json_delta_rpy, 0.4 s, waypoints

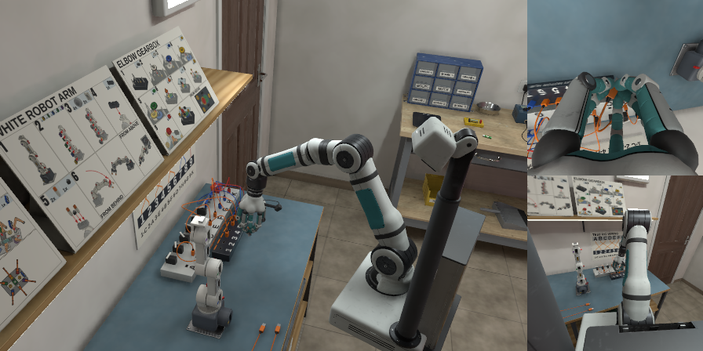R 609 7 178, -1 18 -98, 60 79 14, 14, tips 0 -15 145, 12 -4 144, 7 10 145, -6 16 146, -14 -9 146. Base. Camera -153 1164 1289, 44 -72 -53, -84 -55 5

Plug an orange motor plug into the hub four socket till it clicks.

{"arm": {"position": {"x": 37.5, "y": -24.2, "z": 25.1}, "rotation": {"roll": -3.0, "pitch": -12.9, "yaw": 12.2}, "grip": 0.00, "thumb": {"thumb_x": 0.0, "thumb_y": 1.6, "thumb_z": -0.8}, "index": {"index_x": -1.3, "index_y": 0.7, "index_z": -0.7}, "middle": {"middle_x": -0.7, "middle_y": -1.2, "middle_z": -0.7}, "ring": {"ring_x": 0.5, "ring_y": -9.0, "ring_z": -3.5}, "little": {"little_x": 4.1, "little_y": 6.5, "little_z": -2.6}}, "base": {"forward": -0.2, "left": 0.6, "turn_left": 0.0}}
